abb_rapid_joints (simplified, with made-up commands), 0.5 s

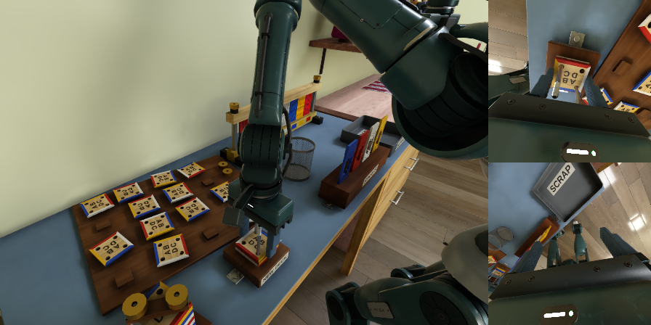R joints 113 35 -86 104 -67 102 -108, 400 -116 302, 0 0 -100, 0 -100 0, 110. L joints 130 26 113 135 -91 -37 -33, 113 480 51, 0 0 -100, 87 50 0, 58. Torso joints 410. Base. Camera -196 607 439, 81 -25 -53, -29 -96 2
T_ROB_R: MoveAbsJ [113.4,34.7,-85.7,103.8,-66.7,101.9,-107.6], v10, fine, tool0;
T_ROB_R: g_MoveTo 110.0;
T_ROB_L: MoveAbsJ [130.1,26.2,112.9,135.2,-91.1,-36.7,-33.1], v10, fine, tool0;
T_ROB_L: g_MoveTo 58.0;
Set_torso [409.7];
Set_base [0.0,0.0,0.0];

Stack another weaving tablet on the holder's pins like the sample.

T_ROB_R: MoveAbsJ [113.4,34.6,-85.7,103.8,-66.7,101.9,-107.6], v10, fine, tool0;
T_ROB_L: MoveAbsJ [129.9,26.5,113.3,135.1,-90.7,-36.6,-33.3], v10, fine, tool0;
T_ROB_L: g_MoveTo 73.0;
Set_base [0.0,0.1,0.0];
